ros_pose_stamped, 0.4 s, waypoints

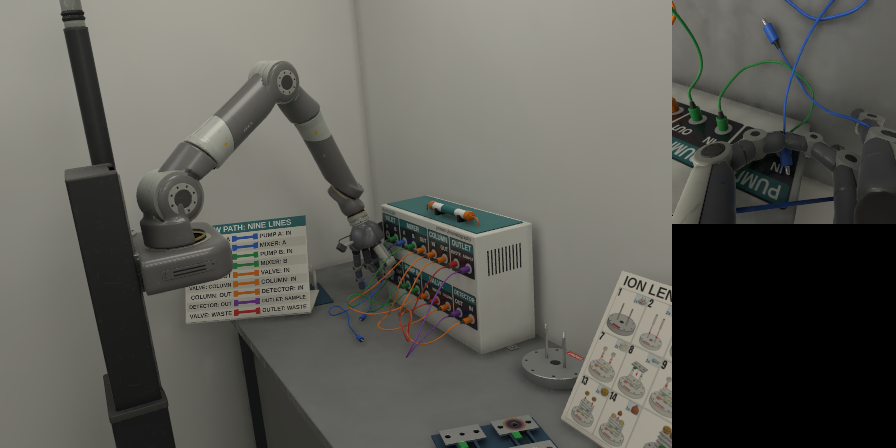R 629 120 82, 22 -26 -94, -10 95 -29, 0, tips 0 -10 158, 30 95 176, 0 8 160, -30 82 182. Base. Camera -117 -1414 689, 36 90 -25, 91 -39 -11
pose: {position: {x: 0.6290, y: 0.1203, z: 0.0818}, orientation: {x: -0.068, y: 0.982, z: -0.139, w: 0.105}}
gripper: {position: 0.0000}
thumb: {thumb_x: 0.0000, thumb_y: -0.0096, thumb_z: 0.1576}
index: {index_x: 0.0303, index_y: 0.0952, index_z: 0.1760}
middle: {middle_x: 0.0000, middle_y: 0.0085, middle_z: 0.1601}
ring: {ring_x: -0.0303, ring_y: 0.0819, ring_z: 0.1820}
base: {forward: 0.0000, left: 0.0000, turn_left: 0.000}

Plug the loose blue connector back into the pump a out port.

pose: {position: {x: 0.6311, y: 0.1340, z: 0.0758}, orientation: {x: -0.073, y: 0.979, z: -0.164, w: 0.093}}
thumb: {thumb_x: 0.0000, thumb_y: 0.0079, thumb_z: 0.1451}
index: {index_x: 0.0303, index_y: 0.0942, index_z: 0.1761}
middle: {middle_x: 0.0000, middle_y: -0.0206, middle_z: 0.1386}
ring: {ring_x: -0.0303, ring_y: 0.0958, ring_z: 0.1759}
base: {forward: 0.0001, left: 0.0000, turn_left: 0.000}
